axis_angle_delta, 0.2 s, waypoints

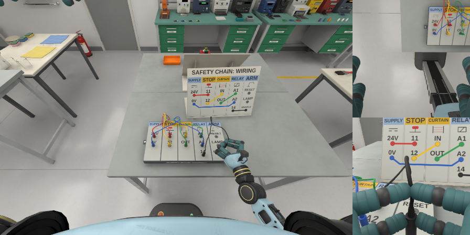R 409 -226 984, 98 16 -10, 16 -99 0, 0, tips 19 -7 108, 19 6 108, -19 11 108, -19 -12 108. L 468 273 1468, 0 0 -100, 0 -100 0, 112, tips 19 66 131, 19 -66 131, -19 -66 131, -19 66 131. Base. Head 0 53. Camera 126 2 1526, 61 0 -80, 0 -100 0

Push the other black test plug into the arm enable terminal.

right position: -1.4 0.7 -1.8; rotation: 0.17 -0.92 -0.34 5.9; thumb: 0.0 0.5 -0.4; index: 0.0 -0.9 -0.6; middle: 0.0 -0.8 -0.5; ring: 0.0 0.9 -0.6
left position: 0.1 -0.2 0.0; rotation: 0.99 -0.15 -0.03 0.1
base: 0.0 0.0 0.0
